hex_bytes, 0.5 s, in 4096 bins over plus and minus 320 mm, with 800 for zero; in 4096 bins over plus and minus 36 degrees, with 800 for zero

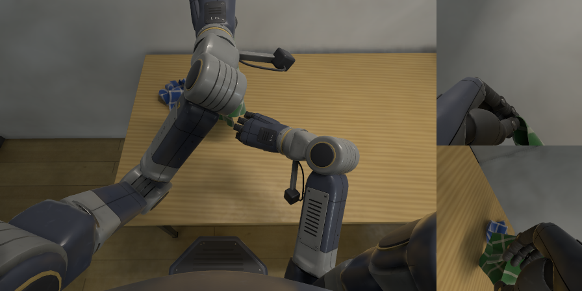R 92 490 312, 3 79 62, -96 -14 22, 29, tips 15 25 124, 21 69 125, 4 69 126, -12 69 122, -27 72 109. L 11 251 451, 3 61 79, 5 79 -61, 0, tips 19 -49 123, 22 -58 128, 5 -41 122, -12 -47 121, -27 -48 109. Base. Head 0 60. Camera 1479, 0 87 50, 100 0 0

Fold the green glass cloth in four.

800800800800800800B07800800800800800800800800800800800800800800800800800800800800800FFF800800800800800800800800800800800800800800800800800800800800
